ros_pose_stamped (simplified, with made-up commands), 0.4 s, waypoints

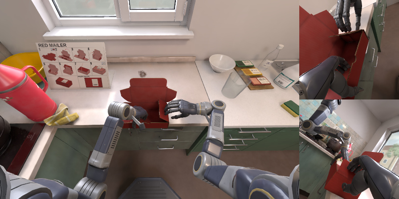R 460 -110 876, 4 73 -68, 4 68 73, 45, tips 15 17 124, 21 77 125, 4 77 125, -12 77 122, -27 79 109. L 445 56 821, -6 11 -99, -75 65 12, 62, tips 18 -7 124, 19 -85 124, 4 -83 125, -12 -79 121, -27 -80 109. Base. Head 0 52. Camera 106 -1 1467, 62 0 -79, 0 -100 0
right_pose: {position: {x: 0.4599, y: -0.1102, z: 0.8763}, orientation: {x: 0.024, y: 0.916, z: 0.400, w: 0.010}}
right_gripper: {position: 0.0449}
right_thumb: {thumb_x: 0.0147, thumb_y: 0.0169, thumb_z: 0.1242}
right_index: {index_x: 0.0208, index_y: 0.0766, index_z: 0.1251}
right_middle: {middle_x: 0.0036, middle_y: 0.0771, middle_z: 0.1251}
right_ring: {ring_x: -0.0124, ring_y: 0.0771, ring_z: 0.1215}
right_little: {little_x: -0.0274, little_y: 0.0792, little_z: 0.1095}
left_pose: {position: {x: 0.4451, y: 0.0564, z: 0.8213}, orientation: {x: 0.412, y: -0.909, z: -0.064, w: 0.005}}
left_gripper: {position: 0.0622}
left_thumb: {thumb_x: 0.0176, thumb_y: -0.0067, thumb_z: 0.1245}
left_index: {index_x: 0.0194, index_y: -0.0847, index_z: 0.1244}
left_middle: {middle_x: 0.0042, middle_y: -0.0831, middle_z: 0.1250}
left_ring: {ring_x: -0.0122, ring_y: -0.0786, ring_z: 0.1214}
left_little: {little_x: -0.0274, little_y: -0.0805, little_z: 0.1092}
base: {forward: 0.0000, left: 0.0000, turn_left: 0.000}
head: {pan: -0.001, tilt: 0.908}

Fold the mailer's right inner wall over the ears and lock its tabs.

right_pose: {position: {x: 0.4636, y: -0.0929, z: 0.8609}, orientation: {x: 0.021, y: 0.959, z: 0.281, w: 0.005}}
right_gripper: {position: 0.0180}
right_thumb: {thumb_x: 0.0169, thumb_y: 0.0384, thumb_z: 0.1202}
right_index: {index_x: 0.0209, index_y: 0.0660, index_z: 0.1236}
right_middle: {middle_x: 0.0037, middle_y: 0.0713, middle_z: 0.1241}
right_ring: {ring_x: -0.0125, ring_y: 0.0751, ring_z: 0.1215}
right_little: {little_x: -0.0274, little_y: 0.0767, little_z: 0.1095}
left_pose: {position: {x: 0.4404, y: 0.0587, z: 0.8096}, orientation: {x: 0.409, y: -0.909, z: -0.082, w: 0.017}}
left_gripper: {position: 0.0465}
left_thumb: {thumb_x: 0.0156, thumb_y: -0.0117, thumb_z: 0.1244}
left_index: {index_x: 0.0213, index_y: -0.0825, index_z: 0.1257}
left_middle: {middle_x: 0.0042, middle_y: -0.0825, middle_z: 0.1251}
left_ring: {ring_x: -0.0123, ring_y: -0.0791, ring_z: 0.1213}
left_little: {little_x: -0.0273, little_y: -0.0811, little_z: 0.1092}
